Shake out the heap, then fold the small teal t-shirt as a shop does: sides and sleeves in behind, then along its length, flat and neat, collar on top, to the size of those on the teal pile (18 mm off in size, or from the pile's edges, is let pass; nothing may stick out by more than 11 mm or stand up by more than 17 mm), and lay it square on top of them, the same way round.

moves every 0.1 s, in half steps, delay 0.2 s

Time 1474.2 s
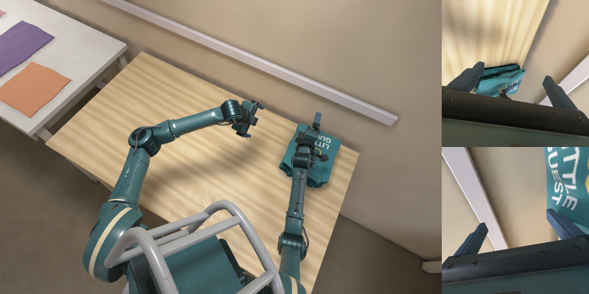C562 R609718396540522589489597480110e574726276 L545708391549580536537444574110e448680349

R501510503
R500508500
R498508499
R500510500
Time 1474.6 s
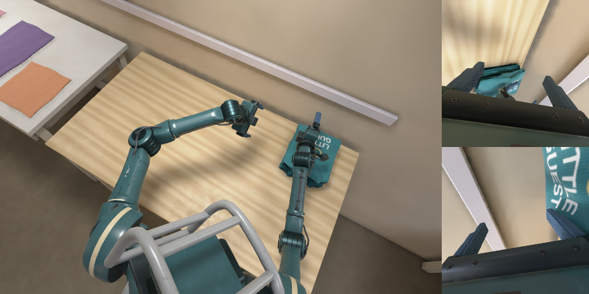C562 R609719397540522589490597480110e574726277 L545708391549580536537444574110e448680349

R500510500
R500508500
R500508500
R500508500
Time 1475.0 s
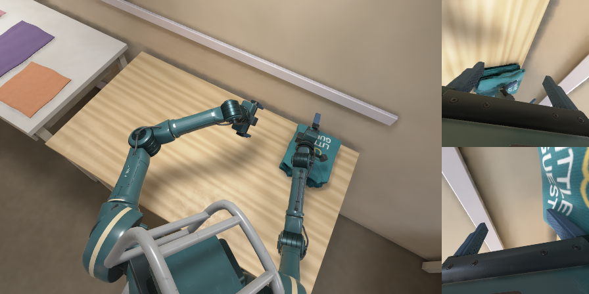C562 R609721397540523589489597480110e574726277 L545708391549580536537444574110e448680349

R500508500
R500508500
R500508500
R500508500
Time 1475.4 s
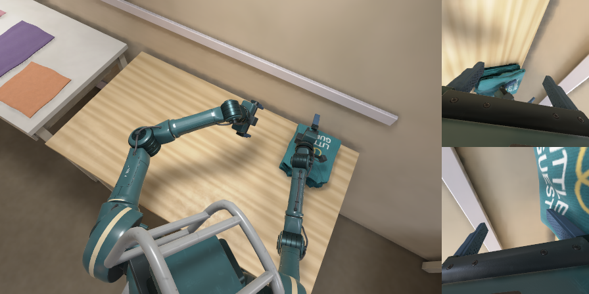C562 R609723397540523589489597480110e573727276 L545708391549580536537444574110e448680349

R500508500
R500508500
R500508500
hold
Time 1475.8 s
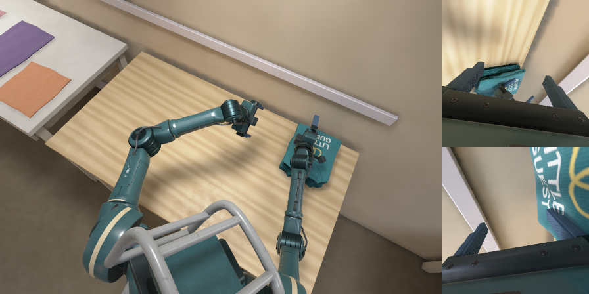C562 R609725397540523589489597480110e573727276 L545708391549580536537444574110e448680349

hold
hold
R500496500
R500490500
R500488500
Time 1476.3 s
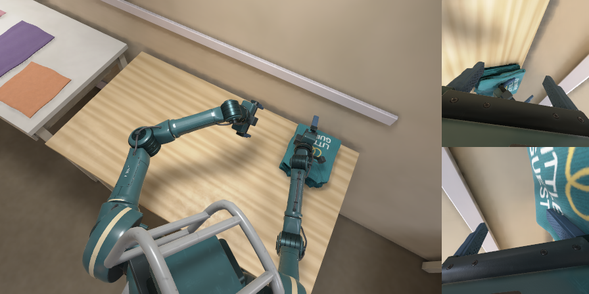C562 R609725397540523589489597480110e573727276 L545708391549580536537444574110e448680349

R500488500
R500488500
R500486500
R500486500
